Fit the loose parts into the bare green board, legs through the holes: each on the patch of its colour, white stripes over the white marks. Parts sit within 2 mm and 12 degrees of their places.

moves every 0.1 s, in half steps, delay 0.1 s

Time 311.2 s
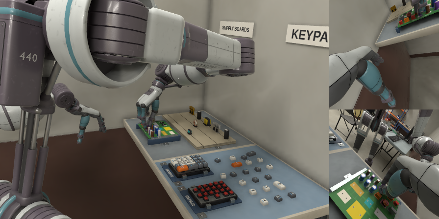C519 R482618549497600497424495435000t521544653i524571655m509556578e558533483 L416636556502600504443505418119t521514652i530370654m506370654e308597466

R500496500
R500496500
hold
hold
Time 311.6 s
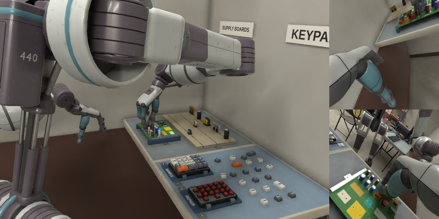C519 R482617549497600497424495435000t522544654i524571655m509556578e558533483 L416636556502600504443505418119t521514652i530370654m506370654e308597466

hold
R500500497
R500500497500498500500
R499502498
hold
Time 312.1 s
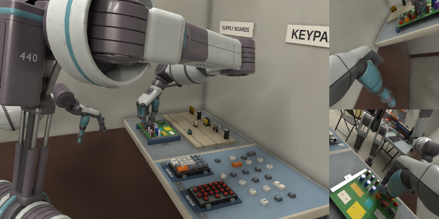C519 R482617548497600497425495434000t522544654i524571655m509556578e559533483 L416636556502600505443505418119t521514652i530370654m506370654e308597466

R500506500
R500506500
hold
hold
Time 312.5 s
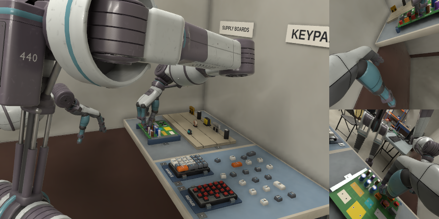C519 R481618548497600497425495434000t522544654i524571655m509556578e558533483 L416636556502600504443505418119t521514652i530370654m506370654e308597466

hold
R500504500t501505499i501495499
R500508500t500501500i500499500
Rt500499500i500501500e498496501
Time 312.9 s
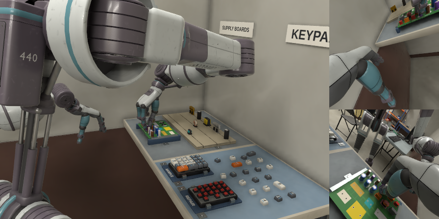C519 R481618548497600497425495434000t522544654i524572656m509556578e558534483 L416636556502600505443505418119t521514652i530370654m506370654e308597466

R500500500
Rt500499500i500501500
Rt500499500i500501500
Rt500495499i499505499m500500501
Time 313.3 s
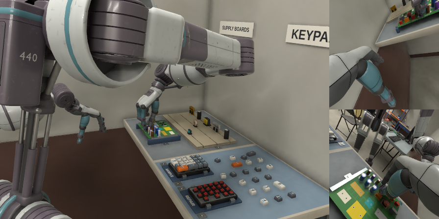C519 R481619548497600497425495434002t522542654i524573656m509556578e558533483 L416636556502600504443505418119t521514652i530370654m506370654e308597466

Rm500500502
Rt500498500i500503500m500499508
Ri500501500m500497508
R504488499500504500500t500497500i500503500m500499509
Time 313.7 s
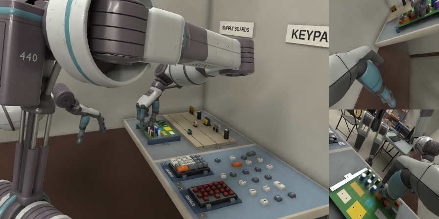C519 R481619548497600497425495434007t521538653i524577655m509555583e558533483 L416636556502600504443505418119t521514652i530370654m506370654e308597466

R513468500500514500500t500495500i499505500m500501505
R534458500502540499500i499505500m500502505e552476453
R564464498502574499500m500500503e581474414
R587476496502598499500m500500502e598476384
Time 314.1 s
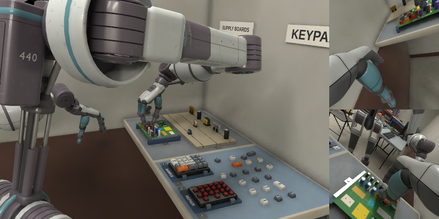C519 R485613548498600498414497449014t521534653i523582655m509555591e563530479 L416636556502600504443505418119t521514652i530370654m506370654e308597466

R595484497500608500500m500500502e595474371
R592492497500608500500e583470373
R590496497502608499500e570458382
R581500499502598499500e554450400
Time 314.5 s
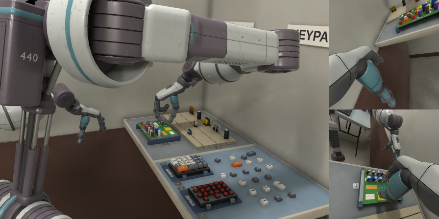C519 R504610548498600499402499519014t521534653i523583655m509555593e580524456 L417636556502600505443505418119t521514652i530370654m506370654e308596466

R570502498503584500500e537448426
R560506499500574500500e524446448
R557508498500568500500
R552512500502564499500e514474464
